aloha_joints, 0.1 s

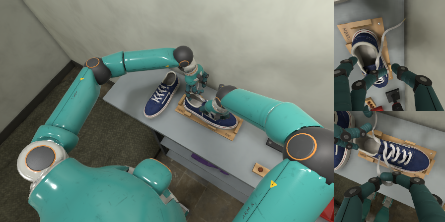R joints 125 36 -128 97 126 -32 126, 484 -35 936, 14 21 -97, 39 -91 -14, 14, tips 0 -17 146, 12 -8 133, -12 37 146. L joints 84 40 -71 76 -95 68 39, 583 61 922, 20 -26 -95, 95 -19 25, 37, tips 0 12 145, 12 -73 147, -12 -11 147. Torso joints 485. Base. Camera 144 -131 1693, 31 31 -90, 54 -84 -10
[1.468, 0.698, -1.237, 1.321, -1.655, 1.182, 0.684, 0.30, 0.000, 0.012, 0.145, 0.012, -0.073, 0.147, -0.012, -0.011, 0.147, 2.186, 0.635, -2.238, 1.691, 2.197, -0.566, 2.196, 0.11, 0.000, -0.017, 0.146, 0.012, -0.008, 0.133, -0.012, 0.037, 0.146, 0.485, 0.000, 0.000, 0.000]

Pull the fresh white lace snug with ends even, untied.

[1.494, 0.678, -1.251, 1.302, -1.642, 1.223, 0.537, 0.29, 0.000, 0.012, 0.145, 0.012, -0.073, 0.147, -0.012, -0.012, 0.147, 2.154, 0.615, -2.202, 1.631, 2.201, -0.679, 2.084, 0.11, 0.000, -0.017, 0.145, 0.012, -0.008, 0.133, -0.012, 0.038, 0.146, 0.485, 0.000, 0.000, 0.000]
